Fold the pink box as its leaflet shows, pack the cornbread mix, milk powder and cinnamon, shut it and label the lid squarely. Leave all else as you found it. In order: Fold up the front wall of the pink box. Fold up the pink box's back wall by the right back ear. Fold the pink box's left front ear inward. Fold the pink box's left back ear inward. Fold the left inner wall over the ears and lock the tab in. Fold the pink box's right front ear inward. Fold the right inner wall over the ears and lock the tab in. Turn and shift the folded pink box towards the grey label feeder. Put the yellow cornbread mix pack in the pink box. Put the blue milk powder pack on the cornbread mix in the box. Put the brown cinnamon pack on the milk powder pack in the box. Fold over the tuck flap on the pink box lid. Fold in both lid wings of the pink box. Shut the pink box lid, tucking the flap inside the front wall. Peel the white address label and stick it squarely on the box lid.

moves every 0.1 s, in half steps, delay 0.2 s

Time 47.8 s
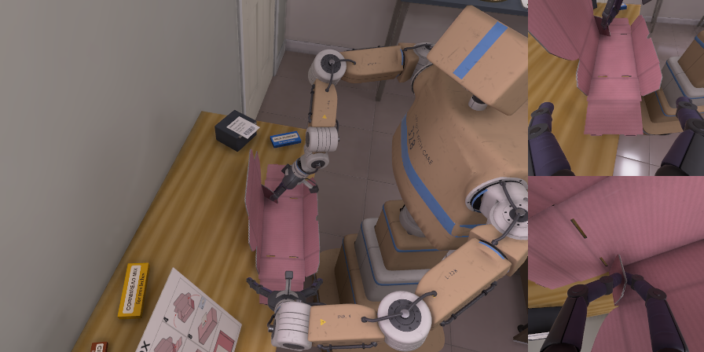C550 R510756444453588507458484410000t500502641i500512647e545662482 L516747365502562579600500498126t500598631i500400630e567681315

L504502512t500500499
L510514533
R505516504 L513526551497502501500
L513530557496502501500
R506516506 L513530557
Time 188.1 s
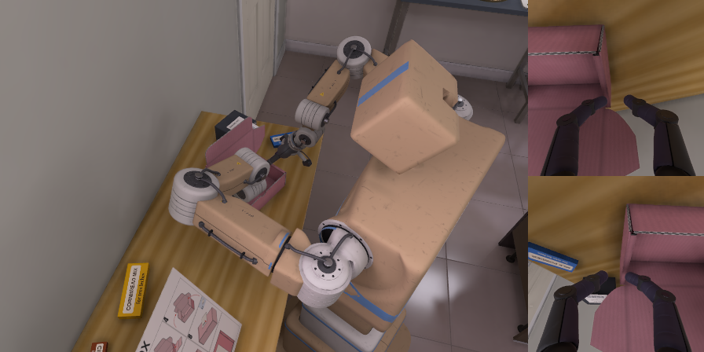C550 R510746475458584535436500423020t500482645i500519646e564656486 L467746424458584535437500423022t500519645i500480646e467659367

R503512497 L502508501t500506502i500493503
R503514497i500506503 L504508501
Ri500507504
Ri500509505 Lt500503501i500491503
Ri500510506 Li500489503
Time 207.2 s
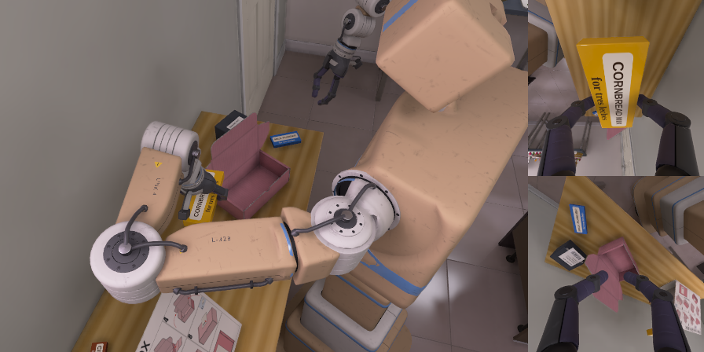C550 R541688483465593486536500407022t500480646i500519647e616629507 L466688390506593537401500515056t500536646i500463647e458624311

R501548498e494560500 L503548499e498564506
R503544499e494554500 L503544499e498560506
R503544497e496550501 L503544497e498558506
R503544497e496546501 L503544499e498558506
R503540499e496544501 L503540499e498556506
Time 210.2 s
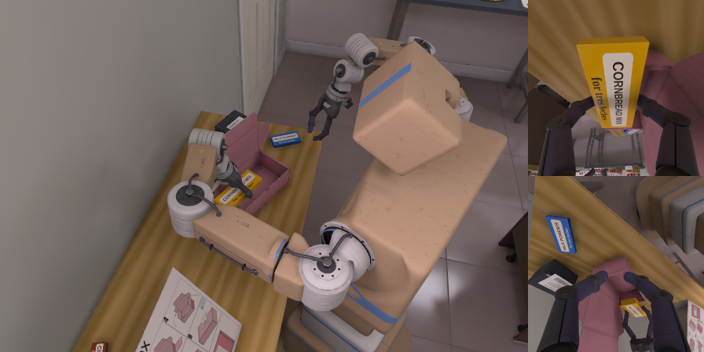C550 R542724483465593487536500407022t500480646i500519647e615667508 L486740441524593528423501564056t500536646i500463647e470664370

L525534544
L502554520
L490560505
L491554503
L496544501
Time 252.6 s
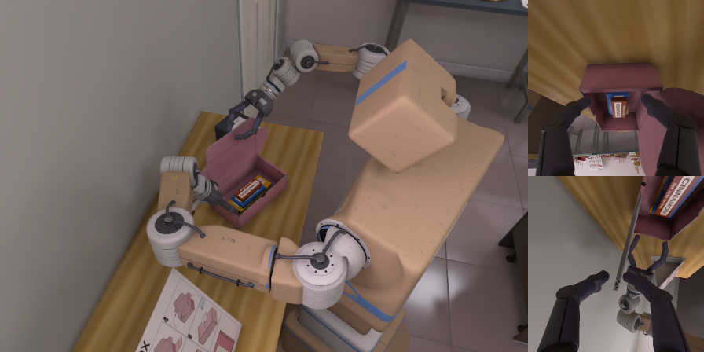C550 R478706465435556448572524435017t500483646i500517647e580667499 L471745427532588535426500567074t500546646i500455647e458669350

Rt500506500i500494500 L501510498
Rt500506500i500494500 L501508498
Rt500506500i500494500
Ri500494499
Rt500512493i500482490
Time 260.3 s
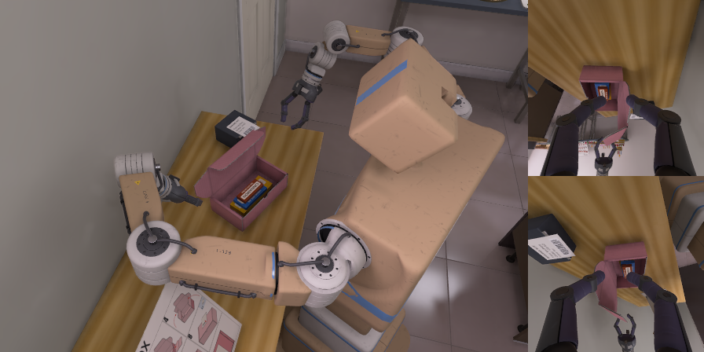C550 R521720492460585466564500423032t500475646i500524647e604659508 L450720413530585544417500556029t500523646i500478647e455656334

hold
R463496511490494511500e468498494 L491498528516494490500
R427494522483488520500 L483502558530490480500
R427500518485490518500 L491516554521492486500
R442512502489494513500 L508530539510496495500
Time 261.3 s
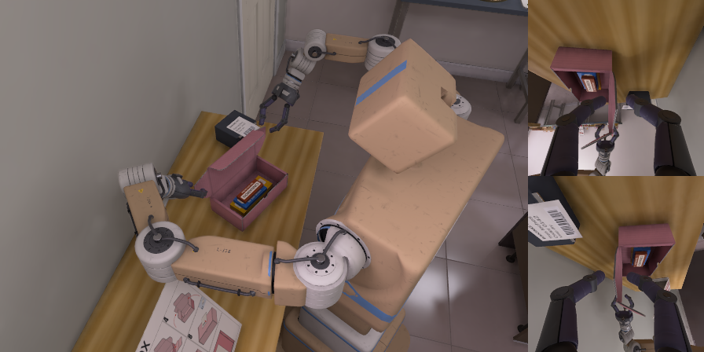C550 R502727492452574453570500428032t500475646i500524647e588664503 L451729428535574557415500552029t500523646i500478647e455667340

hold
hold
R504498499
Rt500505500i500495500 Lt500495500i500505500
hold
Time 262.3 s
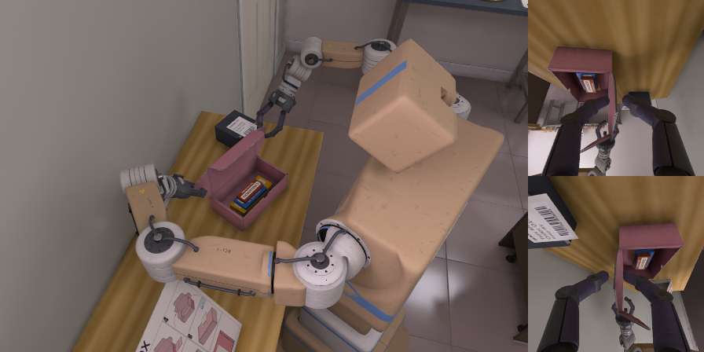C550 R500729490452574453570500428017t500483646i500517647e587666502 L451729428535574557415500552015t500516646i500484647e455667340

Rt500505500i500495500 Lt500495500i500506500
Rt500505500i500495500 Lt500495500i500506500
Rt500505500i500495500 Lt500495500i500506500
Rt500505500i500495500 Lt500495500i500506499
Rt500505500i500494500 Lt500497498i500506497
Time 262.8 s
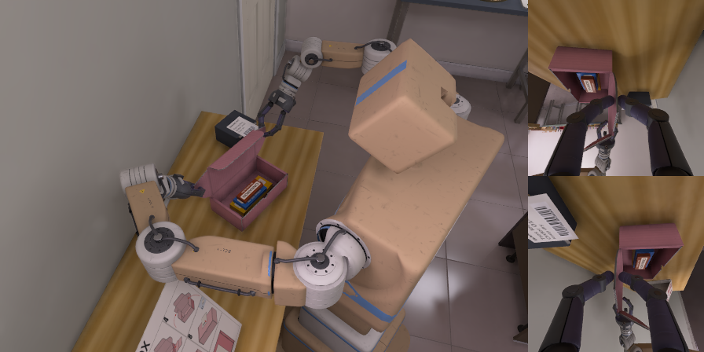C550 R500729490452574453570500428003t500490646i500510647e587666502 L451729428535574557415500552001t500509646i500491647e455667340

Rt500503499i500495498 Lt500492495i500514492
Rt500508495i500487493 Lt500487492i500522487
Rt500513492i500479488 Lt500486492
Rt500515492i500478488 Lt500486493
Li500520489
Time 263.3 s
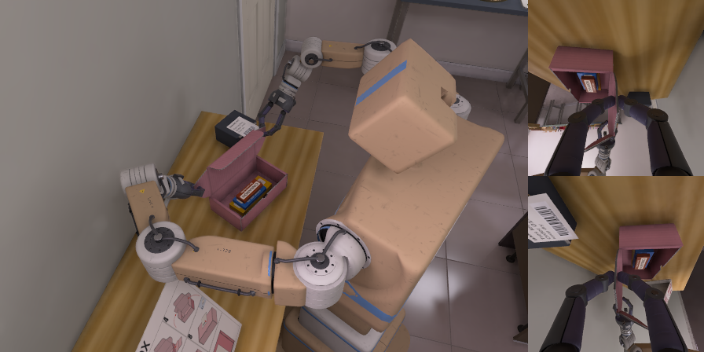C550 R500729490452574453570500428000t500493646i500507646e587666502 L451729429535574557415500552000t500508645i500493646e455667340

hold
hold
R509498490500524500500 L511498493500478500500
R516498482500546500500 L521498488502454501500
R522496478499556502500 L528496484502442501500
R518496477499558504500 L527496488503442499500
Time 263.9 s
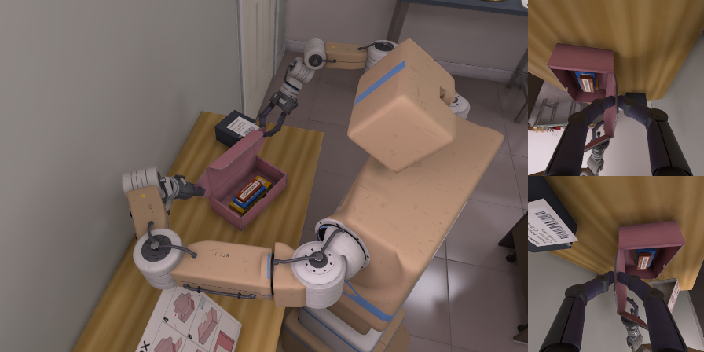C550 R502729489445575462557500418000t500493646i500507646e595670505 L453729428525574562407500538000t500507645i500493646e454671332

R513496475497558501500 L527496494503444499500e502514473
R508496471498556499500 L530496497500444500500
R507496466500556500500 L535498501498444499500
R506496464501554498500 L537498504498446499500
R502498461501552498500 L537498508500448500500
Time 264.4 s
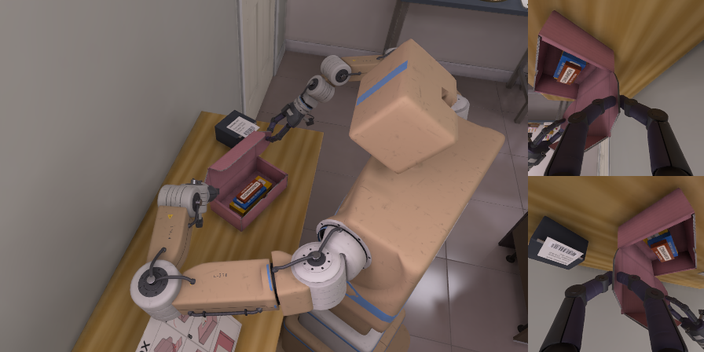C550 R505729483433574495507500400000t500493646i500507646e603675506 L459729426490574566401500485000t500508645i500494646e455675326

R496498461500548500500e413486476 L538498513500452500500
R492498460499540502500e406474467 L537498514500458500500e517472609
R490500461501534503500e404464460 L534500518501464503500e522462611
R491502463502528501500e409462451 L532500519501472503500e533458604
R490500467502524501500e418464450 L530500518501476503500e536454594
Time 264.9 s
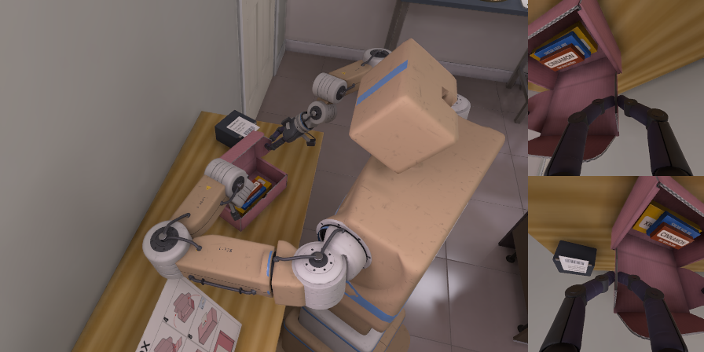C550 R504730474436574522466499406000t500493646i500507646e582671500 L468730428464574557416501446000t500508645i500494646e458670350

R494498479502516501500e447478463 L518498510499484502500
R499498491e478490482
Re496498499 L504498499497500501500
hold
hold
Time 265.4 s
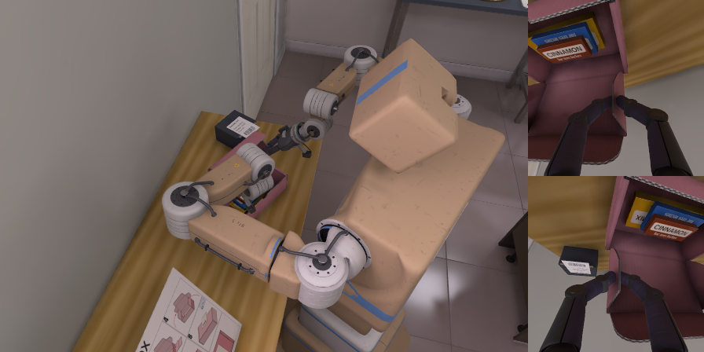C550 R503730471438573531455499411000t500493645i500507646e570665493 L471730431457573553423501436000t500507645i500493646e463664363

R508506490503494503500e503500503 L509506492503506505500e497500495
R515516482506488508500e508506507 L515514486508510509500e494500492
R517520480507484511500e523528514 L518520483510514509500e489506484
R518524483505482510500 L518524483508518507500e483520463
R520526485504478508500 L516526482506524506500e468538424
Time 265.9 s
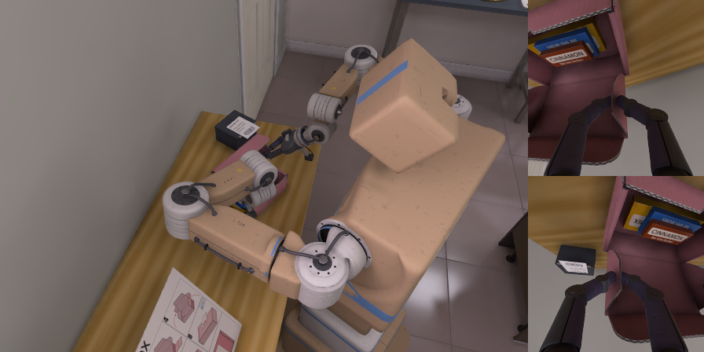C550 R505732468432568528461499408000t500493645i500508647e572668494 L473732429457568560419501441000t500507645i500493646e462664361

R521528488502472507500 L515528482507528504500
R520526492502470507500 L512526483507530504500e471558366
R516520495503472509500 L508520484506528506500e486558377
R509510497504480508500 L503510491505520504500
R504502499t500512495i500477487
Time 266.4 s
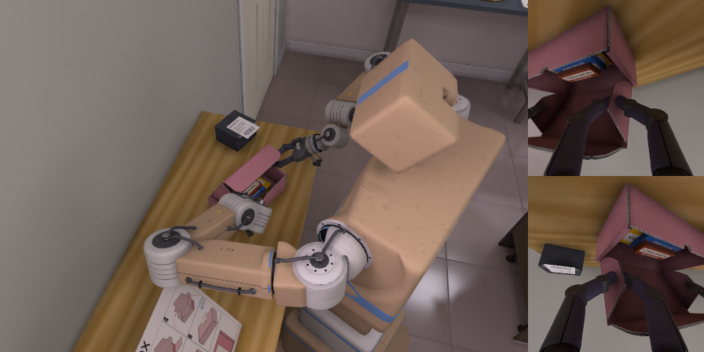C550 R509739466423562515481499402000t500494645i500509647e596680504 L477739424468562572409500459000t500506644i500492647e456677335

L502502501
hold
L502502501499504502500t500489495i500523488
hold
hold
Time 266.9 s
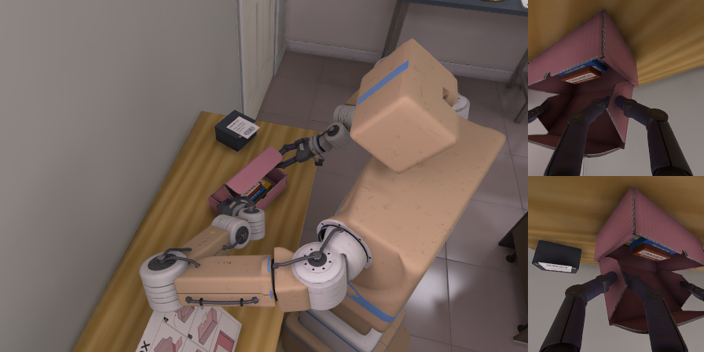C550 R510739466421560513483500401000t500494645i500509647e600681505 L476739424470560574407500462000t500506644i500492647e456678331

R501514492500488506500 L508514501506512502500
R505520491500482513500i500476486 L509520497511518504500
R505514497503486511500 L503512497509512505500
L502506501
R499504496
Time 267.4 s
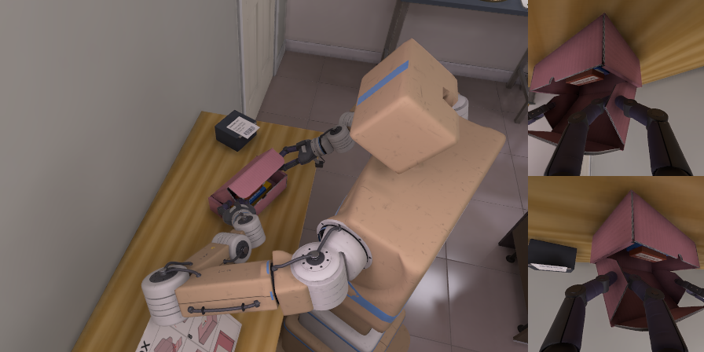C550 R511741466417555508490500400000t500494645i500509647e606686504 L477741423474555579405500468000t500506644i500491647e457684325

hold
Lt500492497i500519490
R497502495 L504502501t500497499i500507497
L506502500t500501500i500499500
L509502497t500503500i500497500
L511502493t500505500i500495499
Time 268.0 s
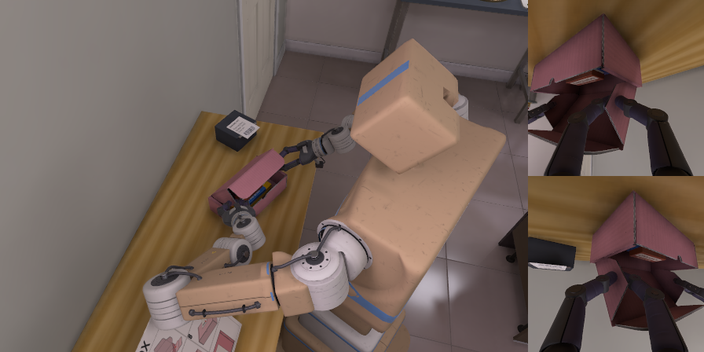C550 R511741466416554508491500400000t500494645i500509647e607687504 L477741423474555580405500468000t500507644i500491648e457685325

L523502482501504503500t500519501i500482498
Rt500510496i500475485 L531498470499504502500t500529501i500477499
L521482456494508498500t500529500i500483500
L505462447490516499500t500517499
L490444446486526497500t500499500i500498500e482372448
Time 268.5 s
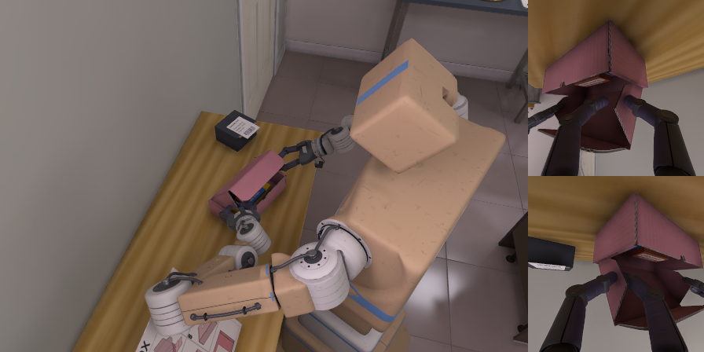C550 R510741465416554507491500400000t500495645i500509647e607687504 L482741418476556580404500471040t500530646i500473647e458685320

L478432453482536496500t500492501
L471426473482546498500t500491501
L474424502487554500500
L487434532496558499500
L505448554503558499500
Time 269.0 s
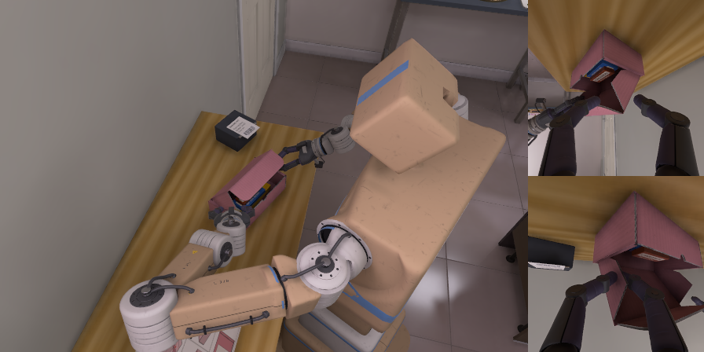C550 R510741465416554507491500400000t500495645i500509647e607687504 L479724409502564577400499503047t500533646i500469647e457657306

L521468570507556498500
Ri500474484 L531484578509554497500e486494594
L534498568509540497500e492502588
L534508557507526498500
L530518544504512499500
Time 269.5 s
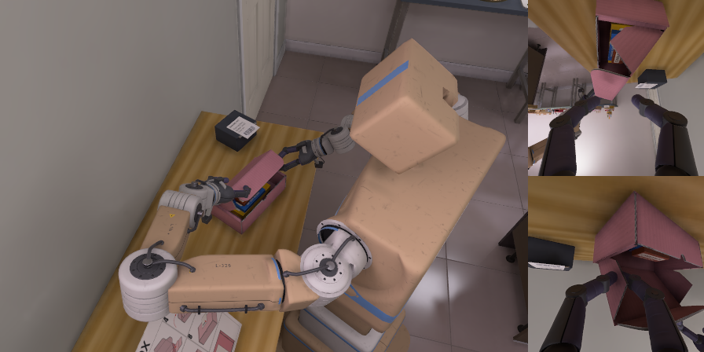C550 R510741465416554507491499400000t500495645i500509647e606687504 L483715425541561568414500552046t500531646i500469647e455653325

L527524534
L525528532
L522524528500500500500
L513514517
L507504504
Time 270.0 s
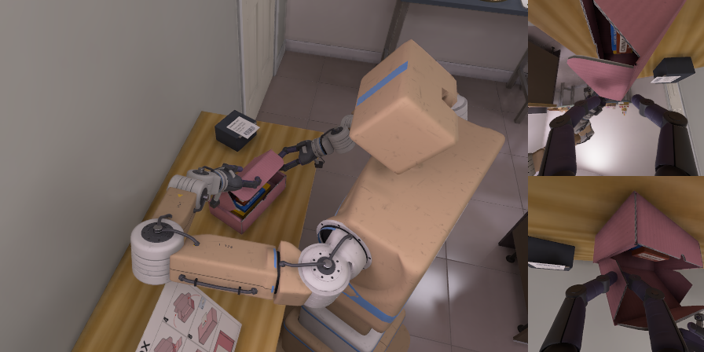C550 R510741465416554507491500400000t500495645i500509647e606687504 L491722436547559566419499559046t500531646i500469647e455658338

hold
hold
Rt500509496i500473483
hold
hold
L499498497
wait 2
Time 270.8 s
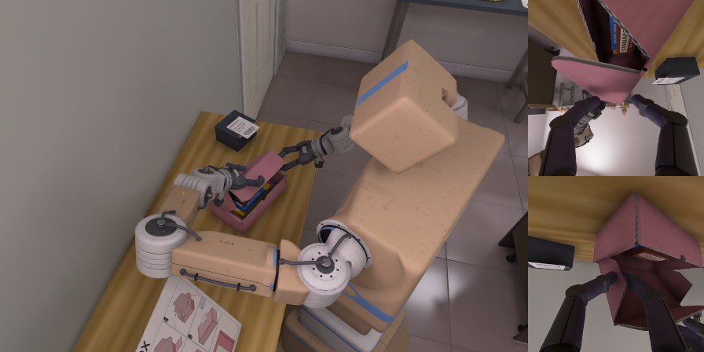C550 R510741465416554507491499400000t500495645i500509647e606687504 L492723438547559566419499559046t500531646i500469647e455659339

hold
R503504497t500504499i500485493
R506504496t500501500i500499500
R509504492t500498500i500502500
R515502488t500496500i500504500 L503496499
R527502482t500490500i500508498e509504499
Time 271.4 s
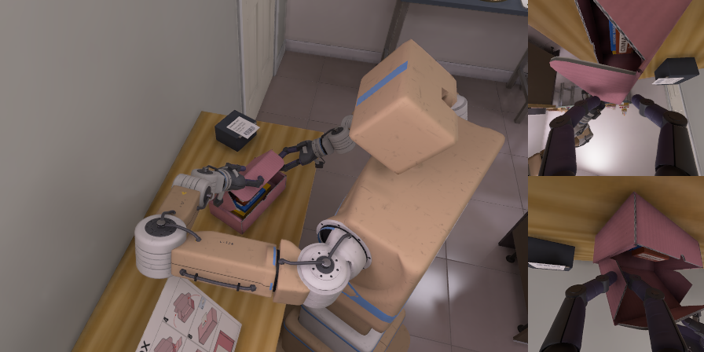C550 R511741465416554507491499400000t500494645i500511648e607687504 L491723438547559566419499559046t500531646i500469647e455659339

R537498477501496498500t500488500i500508498e515500501
R534486492503482491500t500492501i500505499e513442519
R527480513502466480500t500497501
R523478531506456470500i500499500
R511482548512440464500
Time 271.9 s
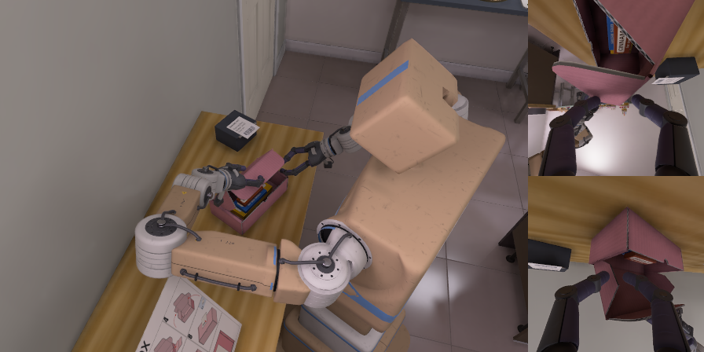C550 R518739462420560497505501400020t500482646i500518646e611677507 L492723438547559566419499559046t500531646i500469647e455658339

R496480562518422459500 Li500501500
R482480568521412461500e420410486 L501498498
R470480566523412468500
R458480556530412480500
R455486540531412496500
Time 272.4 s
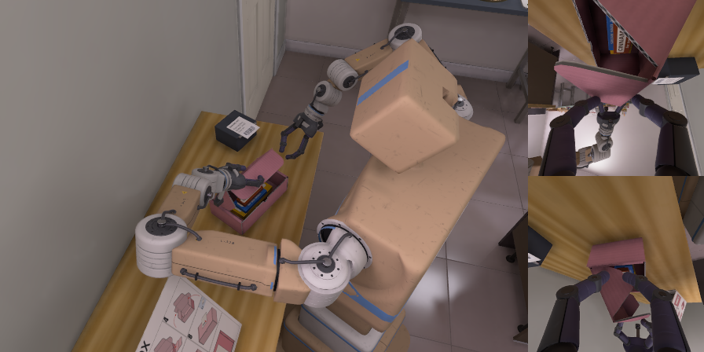C550 R517736477458584465569504428018t500482646i500517646e598653506 L492723438547559566419499559045t500531646i500469647e455659339

R450494523535416516500
R448500512535420535500
R446504503535422547500e471514486
R446508499531422552500e482530496
R446510499530422554500e484536497 Li500499500
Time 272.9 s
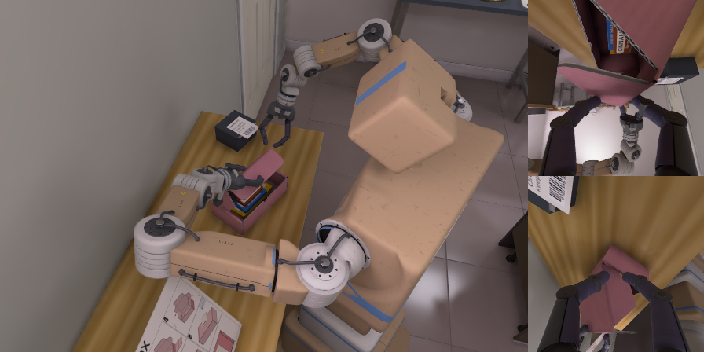C550 R504736484469589466594534501018t500482646i500517646e579649497 L491723438547559566419499559045t500531646i500470647e455658339

R444510498530424556500e484540497
R445512494527430553500e478542491
R447514489525438546500e470544482
R452522474517456531500
R455528458510474520500
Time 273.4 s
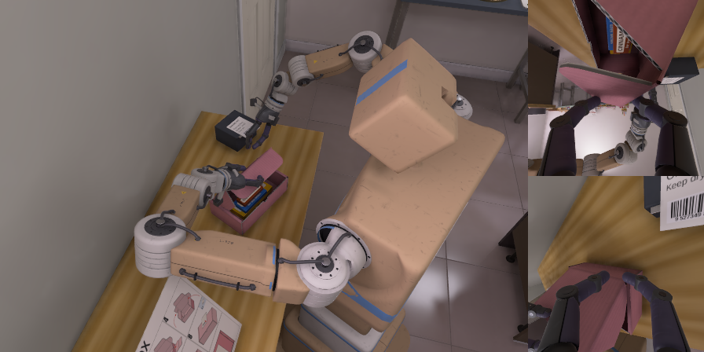C550 R488740482453579461547560565018t500482646i500517646e573658495 L491723438547559566419499559046t500531646i500469647e455659339

R461532447505490510500
R466532444
R474528445
R486524453
R498518461
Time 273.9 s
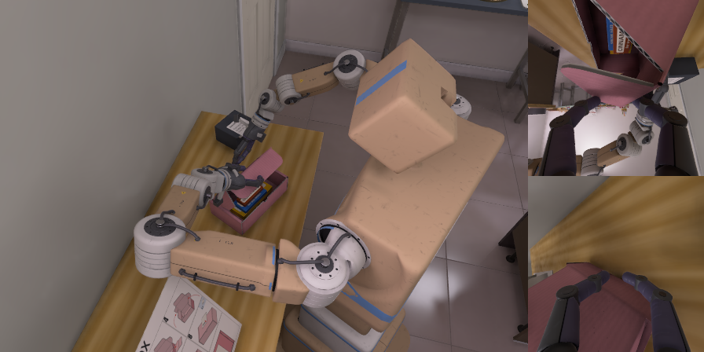C550 R477749469451577459533560573018t500482646i500517646e563668486 L491723438547559566419499559046t500532646i500469647e455658339

R507514466
R506506481
hold
hold
hold
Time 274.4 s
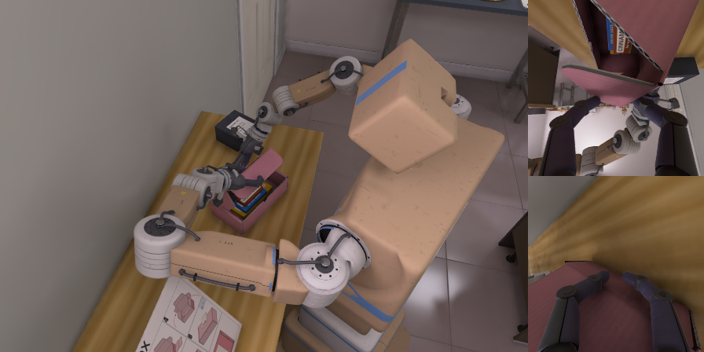C550 R476752462451577459533560573018t500482646i500517646e562669485 L491723438547559566419499559046t500532646i500469647e455658339

hold
R504496499
R506496500
hold
R504496501
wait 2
L504504495506502519500
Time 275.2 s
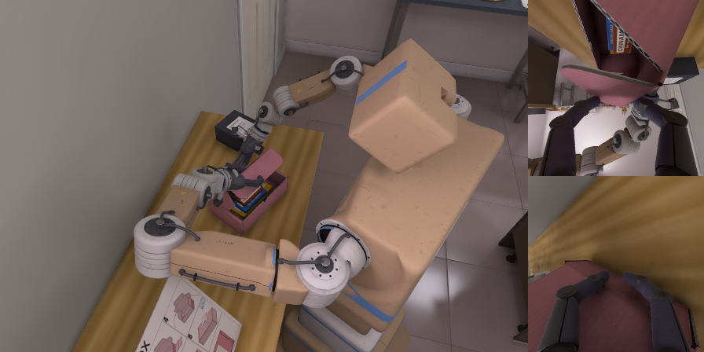C550 R476752463451577459533560573018t500482646i500517646e562669485 L491723438547559566419499559046t500532646i500469647e455658339

L508512490511502535500
L508516488513502542500
L506518489515502543500t500499500
L507522492518500542500
L506524494518498540500e499520504
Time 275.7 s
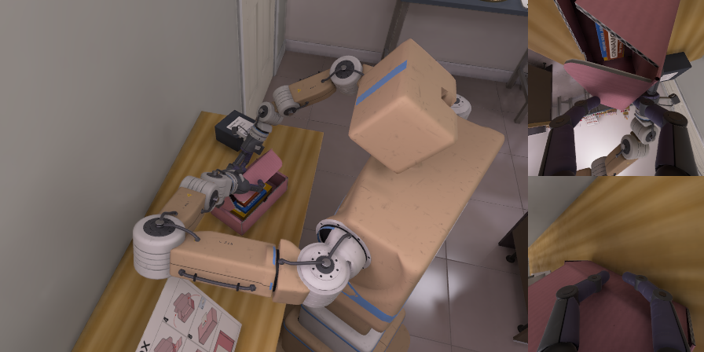C550 R477752463451577459533560573018t500482646i500517646e562669485 L492726436533563570423474559047t500532646i500469647e455657338

L505526497515498530500
L502530501512498521500
L499530504
L496528505503500505500
L496528505
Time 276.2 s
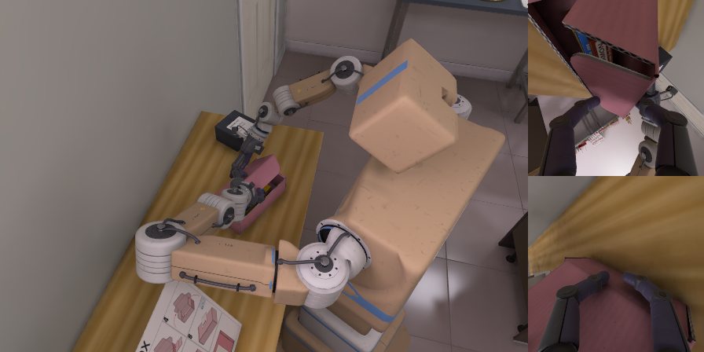C550 R477752463451577459533560573018t500483646i500517646e562669485 L492733435515559579434446552047t500532646i500469647e455665338

L497526503i500501499
L499518502
hold
Li500502500
Lt500497500i500504500
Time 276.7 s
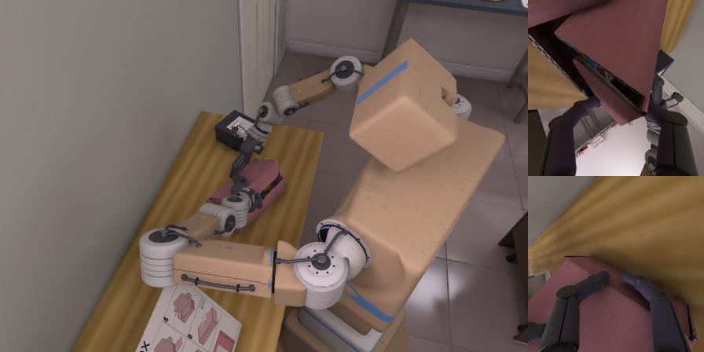C550 R476752463451577459534560573018t500483646i500517646e562669485 L491739436514559580435445552047t500532646i500468646e455669339

L500502500t500493499i500510499
L503510492504502506500t500488498i500516497
L507520485507504511500t500490498i500515497
L509516486496502499500t500493498i500508498
L509508490483500482500t500497499i500502500
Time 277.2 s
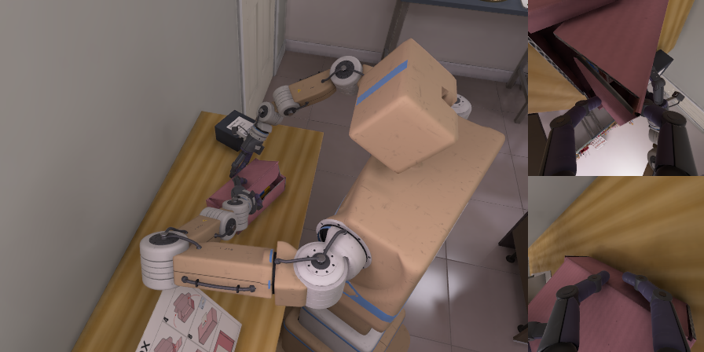C550 R477752463451577459533560573018t500482646i500517646e562669485 L492741435513557581438441551039t500529646i500473646e455672337

L513502492476496477500t500498499i500498500e500460525
L518500489471496480500t500499500i500498501e503456535
L518502491468496477500i500499500
R506492502 L511506493464496469500t500499500
R508474520500502500500 L505510497463498467500t500501500i500498500
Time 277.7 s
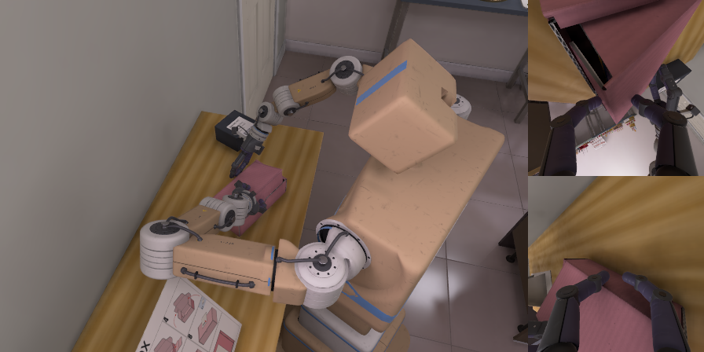C550 R477752463451577459533560573018t500482646i500517646e562669485 L495743432523570567428466560043t500530646i500471646e456664343

R515454539498508499500 L504512499463500467500
R529448541492522491500 L504516499474500477500t500501500
R541450535485538480500 L505520497484500491500
R554456522477558467500 L505512497
R567460514468576456500 Lt500500501
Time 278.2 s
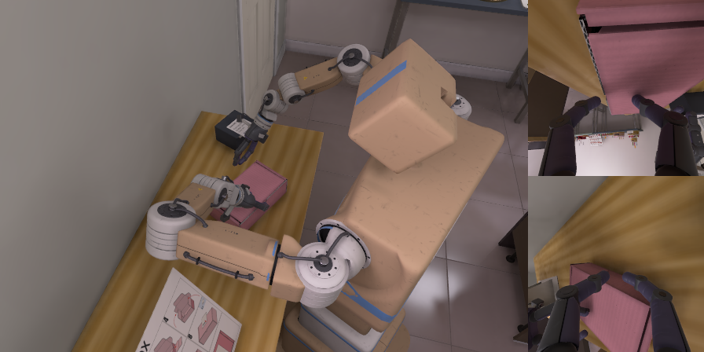C550 R482742471450578463549561563018t500482646i500517646e570661492 L496748431539578548423499564046t500532646i500469646e458662350

R573462509464584450500
R572462511464584450500 Lt500499501
R572464511462586449500 L503506499
R572464511462586449500 Lt500498500
R572464511462584449500e523480508
